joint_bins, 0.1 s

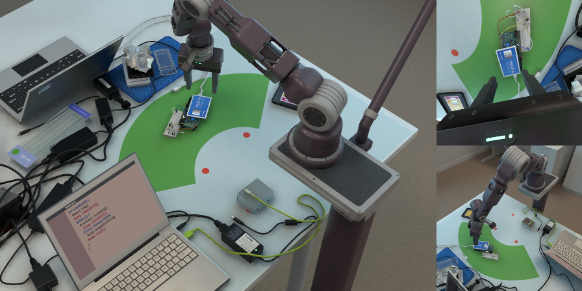R joints -15 59 -23 98 30 23 33, 539 -78 91, 9 -15 -98, 84 54 0, 60. Camera -460 951 1458, 45 -49 -75, -72 -69 3

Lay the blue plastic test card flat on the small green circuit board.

125 121 125 134 126 130 128 138
